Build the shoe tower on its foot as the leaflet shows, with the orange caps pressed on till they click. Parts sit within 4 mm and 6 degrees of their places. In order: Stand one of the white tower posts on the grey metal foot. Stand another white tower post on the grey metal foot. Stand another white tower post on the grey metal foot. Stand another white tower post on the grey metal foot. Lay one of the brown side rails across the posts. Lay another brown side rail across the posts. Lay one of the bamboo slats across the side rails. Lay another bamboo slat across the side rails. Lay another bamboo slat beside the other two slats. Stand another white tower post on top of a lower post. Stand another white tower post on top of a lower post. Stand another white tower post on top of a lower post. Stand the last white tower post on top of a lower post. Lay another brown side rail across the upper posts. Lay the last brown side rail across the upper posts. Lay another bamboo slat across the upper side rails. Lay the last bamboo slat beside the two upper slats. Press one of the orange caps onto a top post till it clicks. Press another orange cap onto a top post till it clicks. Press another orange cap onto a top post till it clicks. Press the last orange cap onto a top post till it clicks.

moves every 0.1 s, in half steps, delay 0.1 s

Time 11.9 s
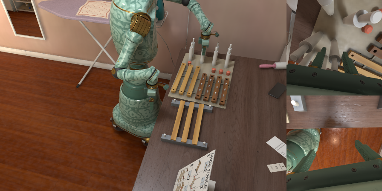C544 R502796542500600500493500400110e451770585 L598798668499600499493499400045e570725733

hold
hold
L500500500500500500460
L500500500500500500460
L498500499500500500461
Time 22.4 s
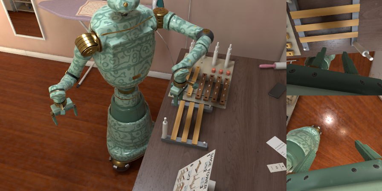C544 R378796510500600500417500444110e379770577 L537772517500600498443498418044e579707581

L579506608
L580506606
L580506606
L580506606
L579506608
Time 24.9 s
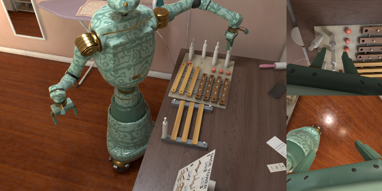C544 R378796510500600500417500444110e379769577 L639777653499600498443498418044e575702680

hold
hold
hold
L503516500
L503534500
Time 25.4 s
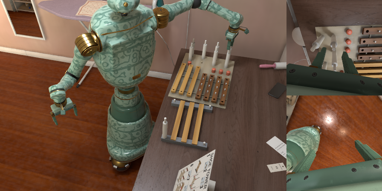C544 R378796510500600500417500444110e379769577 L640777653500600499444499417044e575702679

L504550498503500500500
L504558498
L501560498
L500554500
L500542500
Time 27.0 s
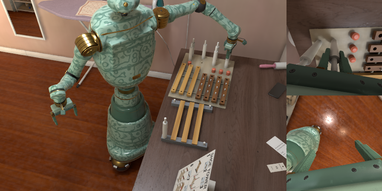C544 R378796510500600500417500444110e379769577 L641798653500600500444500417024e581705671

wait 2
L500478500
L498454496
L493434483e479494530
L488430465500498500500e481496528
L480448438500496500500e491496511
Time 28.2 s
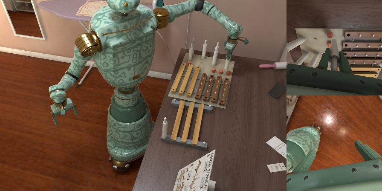C544 R378796510500600500417500444110e379769577 L633782626500600500447500415024e580704673

L469494404498496499500
L471496411
L478498431499498502500
L485498453499498502500
L493498475
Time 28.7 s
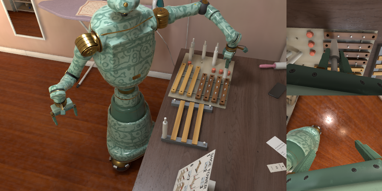C544 R378796510500600500417500444110e379769577 L626781605500600500449500414024e586705663

hold
hold
hold
B502498498
B508492490
B515484481
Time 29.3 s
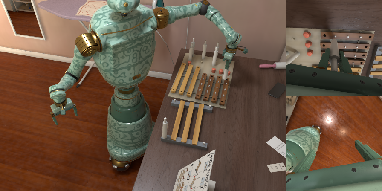C544 R377795510500600500417499444110e379769577 L625781601500600499449499414024e587705660

B521477473
B525472467
B527470464
B527471465
B523475470
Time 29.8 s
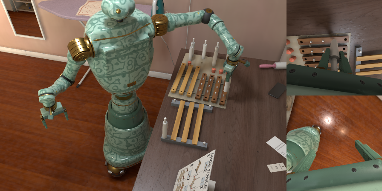C544 R363796503500600500412500453110e372769569 L619781567500600499441499420024e587705630

B518481477
B511489486
hold
hold
hold
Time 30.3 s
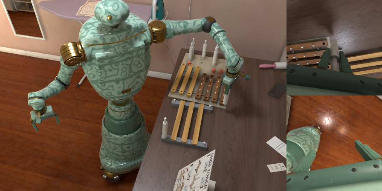C544 R353796498500600500409500459110e366769564 L613781544500600499435500424024e586705609

hold
hold
hold
hold
L489500480
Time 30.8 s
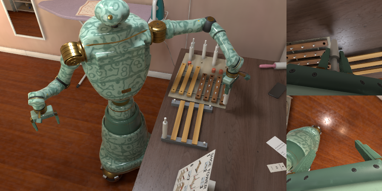C544 R353796498500600500409500459110e367769564 L613781545500600499435499424024e586705609

L476500455500498500500
L464498434500496500500
L456498419500496500500
L451498410500496500500
L449500406500496500500
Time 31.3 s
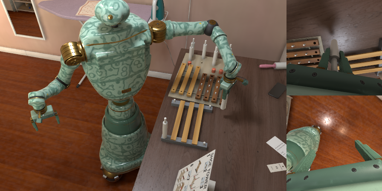C544 R354796498500600500409500459110e367769564 L607781534500600499436499423024e588706600

L449500406498496499500
L448498407497496500500
L448498407499496502500e491500413
L449500406500496500500
L449498406498496499500
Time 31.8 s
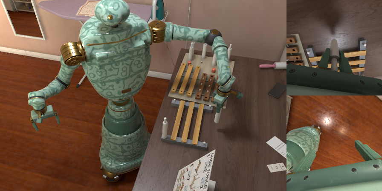C544 R354796498500600500409499459110e366769564 L592781506499600500440499420024e588708576

L450498409498496499500
L453498411
L456500417498496499500
L464500434
L474498454
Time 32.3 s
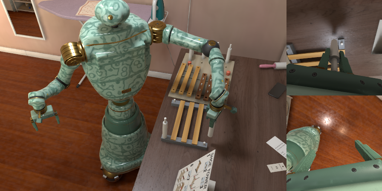C544 R354796498500600500409499459110e366770564 L580781483500600500442500418024e579709552

L487498478
hold
hold
L500498500
hold
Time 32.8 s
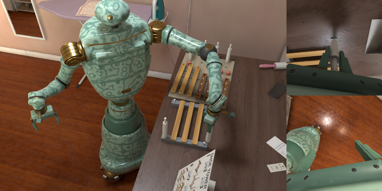C544 R354796498500600500409500459110e366770564 L575781475500600499443500418024e576710546

L497502500
L495508503502500501500
L493510505
L495508503
L495508503
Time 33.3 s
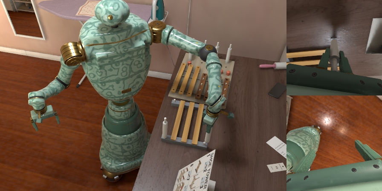C544 R354796498500600500409500459110e366770564 L574782475500600500443500418024e576711546

L495508503
L495508503
L495506503
L495508503
L495508503
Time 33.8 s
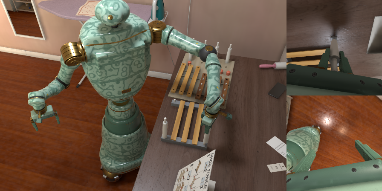C544 R354796498500600500409500459110e366770564 L573785476500600500443500418024e576712546

L495508503
L497510503
L499510502
L500510500
L500510500
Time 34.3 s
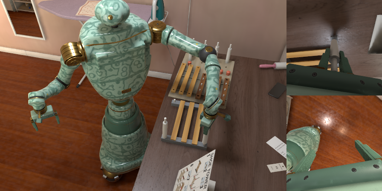C544 R354796498500600500409500459110e366770564 L572788477500600500443500418024e576713547

L500510500
L500510500
L500510500
L499510502
L499510502
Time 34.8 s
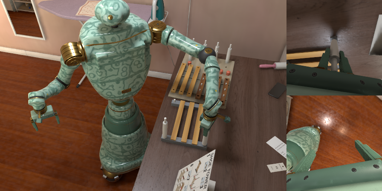C544 R354796498500600500409500459110e366770564 L572791476500600500443500418024e575715546

L500508500
L500508500
hold
hold
L500500500
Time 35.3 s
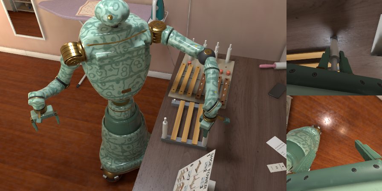C544 R354796498500600500409500459110e366770564 L572793476500600500443500418024e575716546

hold
hold
hold
L500500500500500500520
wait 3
L499490502
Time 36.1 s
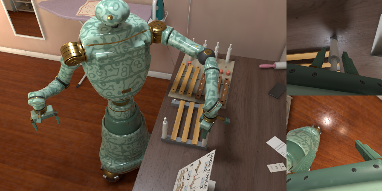C544 R354796498500600500409500459110e366770564 L572793476500600500443500418044e574716546

L499470502
L500446500
L500424500
L500416500
L502430501
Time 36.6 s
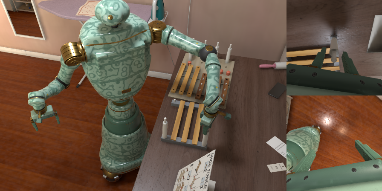C544 R354796498500600500409500459110e366770564 L572782476500600500443500418044e576711547

L500454500
L500480500
hold
hold
L499498502499500502500 B499501502
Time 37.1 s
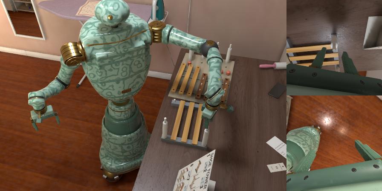C544 R354796498500600500409500459110e366770564 L572772476500600500443500418044e577706548

B496505510
B491512522
L505500504 B486519534
B481524545
B476529554
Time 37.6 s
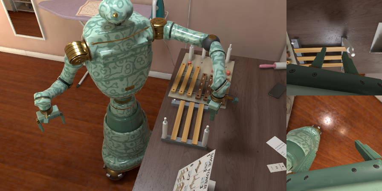C544 R364796498500600500412500452110e370770564 L583771493499600500450499413044e582706562

B473532561
B471535567
B470536569
B470535567
L497498500 B472533563
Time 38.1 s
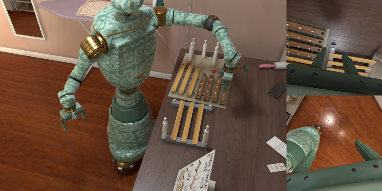C544 R392796501500600500425500434110e385769567 L607772544499600499470499405044e591706614

B475531558
B479527549
B483521539
B488514527
B494507514
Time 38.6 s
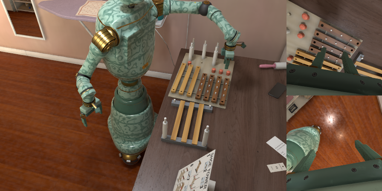C544 R418795510499600499440499420110e396770572 L619772597499600499491499400044e589706660

hold
hold
hold
hold
L506500521500506500500
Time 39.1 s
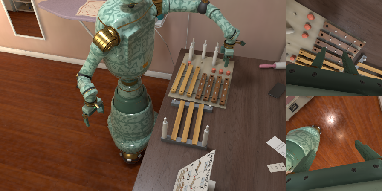C544 R419796510500600500441500419110e398770573 L619771600500600499492499400044e588706666

L516502540500512500500
L524504563500518500500
L530504582500524500500
L535506591500526500500
L536506592501526498500
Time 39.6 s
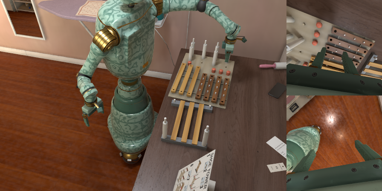C544 R419796510500600500441500419110e398770573 L625772615499600499476499403044e588707675

L535506591501526498500
L535504591500528500500
L535504594500528500500
L535506594501526498500
L535506591501526498500
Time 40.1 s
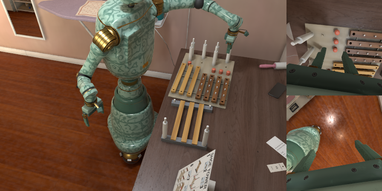C544 R419796510500600500441500419110e398770573 L635774641500600499452499412044e585709691

L535506591502526501500
L535504588502526501500
L533504581501524498500
L523504565501518498500
L514502544501512498500
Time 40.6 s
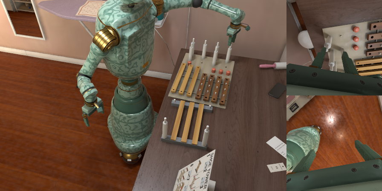C544 R419796510500600500441500419110e398770573 L644776664500600499433499426044e582710698

L509500521501508498500
hold
L500500500500500500500
hold
L500502500
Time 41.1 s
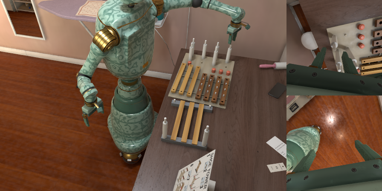C544 R419796510500600500441500419110e398770573 L646776668500600500430500429044e581711699

L500518500
L500536500
L500552500e505512488
L498560499
L498562499
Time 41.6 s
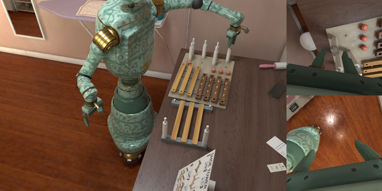C544 R419796510500600500441500419110e398770573 L646785668500600500430499429044e582713697

L500560500
L500546500
L500532500
L499516502
hold
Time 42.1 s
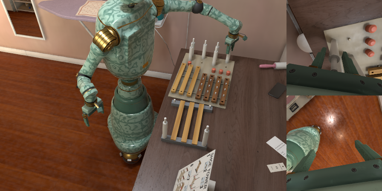C544 R419796510500600500441500419110e397770573 L646797668500600499430499429044e582719693

L500498500
hold
L500498500500500500460
L500500500500500500460
L500500500500500500473
hold
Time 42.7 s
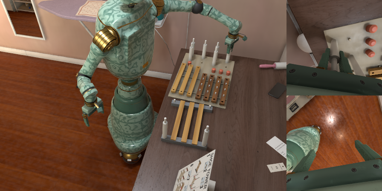C544 R419796510500600500441500419110e397770573 L646798668500600500430500429025e582719693

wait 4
L499500502
hold
hold
hold
L499476502
L495450496
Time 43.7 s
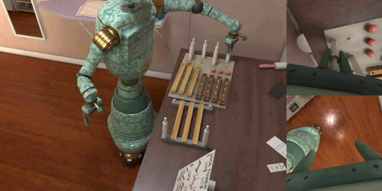C544 R419796510500600500441500419110e397770573 L646798668500600499430500429025e582719693

L480434480
L457432458
L434452432
L417478415
L410492406
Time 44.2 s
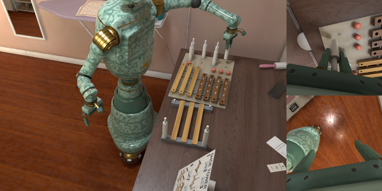C544 R419796510500600500441500419110e397770573 L638783659501600500430500429025e580712701

L410494406e505492491
L408494404499500502500e510492479
L408494404
L408496404
L408498404
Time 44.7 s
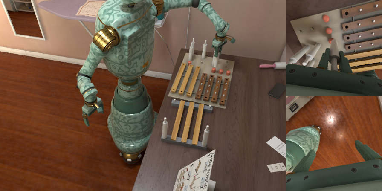C544 R419796510500600500441500419110e398769573 L613781634501600500430500429025e582711698

L408496404
L408496404
L408498404
L410500406
L411500407
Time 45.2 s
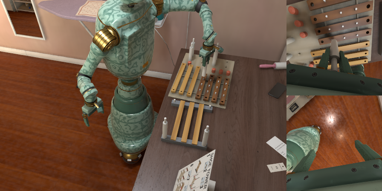C544 R419796510500600500441500419110e398769573 L588781608500600500430500429025e587712680

L408498407
L408498407
L411498407
L411500407
L410500409
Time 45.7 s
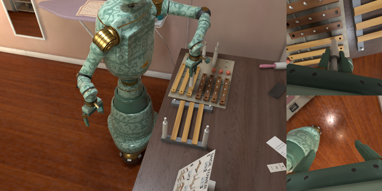C544 R419796510500600500441499419110e398769573 L564781583500600500430500429025e586713651

L414498412497500500500
L425498422
L443498440
L462498459
L482500481
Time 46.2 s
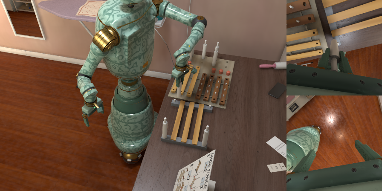C544 R419796510500600500441500419110e398769573 L542781561500600500430500429025e575713625

L495500496
hold
hold
hold
hold
hold
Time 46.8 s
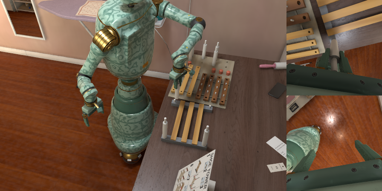C544 R419796510500600500441500419110e398769573 L540781559500600499430500429025e573713623

hold
L501498498
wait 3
L497502503
L496504505
L495506506
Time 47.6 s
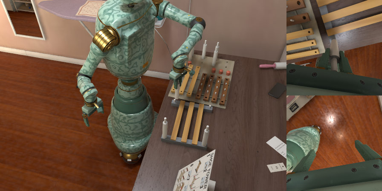C544 R419796510500600500441500419110e398769573 L540781559500600499430500429025e573713623

L495508506
L495508506
L495508506
L495508506
L495508506
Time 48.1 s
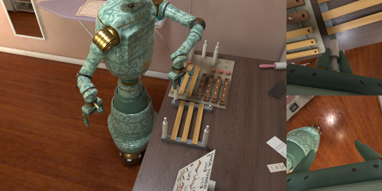C544 R419796510500600500441500419110e398769573 L539784560500600500430500429025e574714623

L496508505
L496508505
L496508505
L497508503
L499510502
